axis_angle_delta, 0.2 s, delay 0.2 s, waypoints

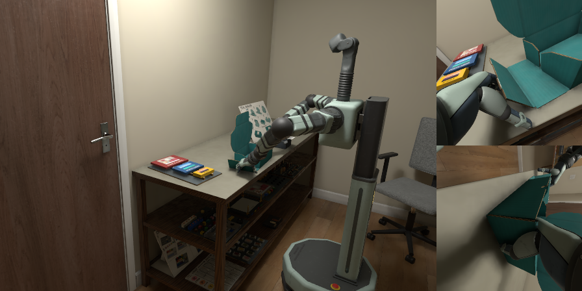R 523 -105 798, 53 -9 -84, -1 99 -11, 6, tips 13 32 103, 17 50 103, 4 52 103, -10 50 101. L 454 234 804, 5 -49 -87, -99 -11 0, 81, tips 13 9 104, 18 -85 105, 4 -87 105, -10 -88 102. Base. Camera -232 1632 1413, 51 -81 -29, -84 -54 2

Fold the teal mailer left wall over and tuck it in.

right position: -0.1 -0.4 -0.7; rotation: -0.58 -0.68 0.44 0.8; gripper: 0.0; thumb: 0.3 1.3 -0.5; index: 0.0 -0.7 -0.2; middle: 0.0 0.0 0.0; ring: 0.0 -0.3 -0.1
left position: 0.8 -4.4 5.7; rotation: 0.68 -0.07 -0.73 15.7; thumb: 0.0 0.0 0.1; index: 0.0 -0.2 0.0
base: 0.0 0.0 -0.1
